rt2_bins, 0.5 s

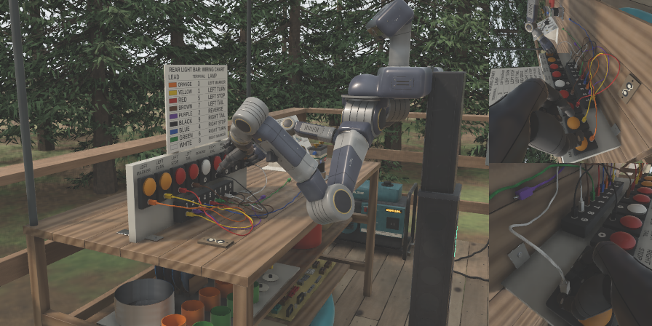R 694 -298 136, 79 -16 -60, 0 97 -26, 12, tips 16 28 124, 15 66 125, 6 43 70, -10 41 62, -22 40 55. L 402 440 286, 71 0 -71, 0 100 0, 13, tips 15 -27 124, 15 -67 126, 6 -44 74, -10 -41 66, -21 -39 59. Base. Camera -224 1534 556, 45 -87 -20, -89 -46 0

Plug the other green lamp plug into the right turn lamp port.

0 94 126 147 127 130 107 222 128 128 128 128 128 128 128 128 130 128 128 131 129 127 132 128 128 128 128 128 128 221 128 128 128 128 128 128 128 128 128 128 128 128 128 128 128 128 128 128
